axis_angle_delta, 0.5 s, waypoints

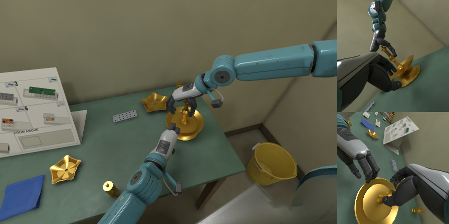R 470 -266 117, 0 0 -100, 69 72 0, 49, tips 15 15 125, 21 78 125, 4 78 125. L 412 -205 61, 45 -49 -74, -51 54 -67, 30, tips 15 -24 124, 21 -70 126, 4 -69 125. Base. Head -28 49. Camera 140 -36 572, 58 -31 -75, -46 -89 0

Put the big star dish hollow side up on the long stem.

right position: 0.0 0.0 5.7; gripper: 4.8; thumb: 0.0 0.0 0.0; index: 0.0 0.0 0.0; middle: 0.0 0.0 0.0
left position: -2.5 2.7 3.1; gripper: 3.0; thumb: 0.0 0.0 -0.1; index: 0.0 0.0 0.0; middle: 0.0 -0.1 0.0
